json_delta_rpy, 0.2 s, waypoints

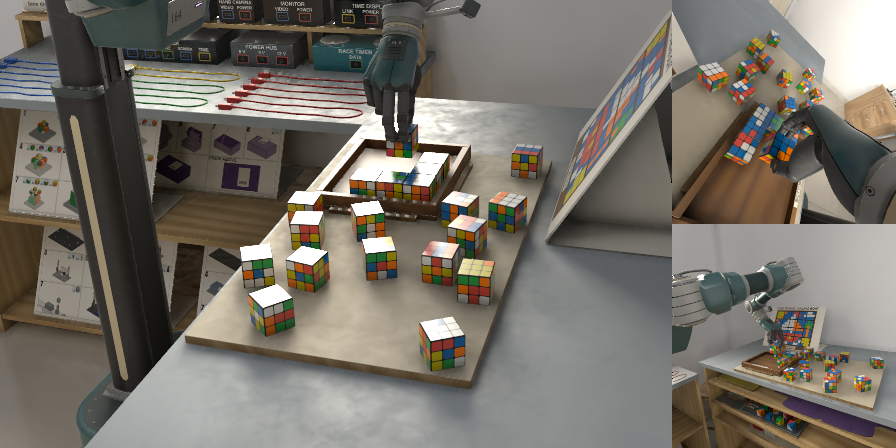R 513 -58 114, 0 0 -100, 4 -100 0, 38, tips 14 20 124, 23 72 125, 6 73 125, -10 43 56, -22 41 51. Base. Camera 942 -1360 657, -35 82 -46, 93 36 -6

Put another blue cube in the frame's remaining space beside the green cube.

{"arm": {"position": {"x": 0.0, "y": 1.9, "z": -5.5}, "rotation": {"roll": -0.2, "pitch": -0.5, "yaw": -0.7}, "grip": 0.24, "thumb": {"thumb_x": 0.7, "thumb_y": 11.9, "thumb_z": -2.0}, "index": {"index_x": -0.7, "index_y": -6.5, "index_z": -1.1}, "middle": {"middle_x": -0.3, "middle_y": -5.6, "middle_z": -0.9}, "ring": {"ring_x": -0.1, "ring_y": 0.3, "ring_z": -0.2}, "little": {"little_x": 0.4, "little_y": 0.0, "little_z": 0.0}}, "base": {"forward": 0.0, "left": -0.1, "turn_left": 0.0}}
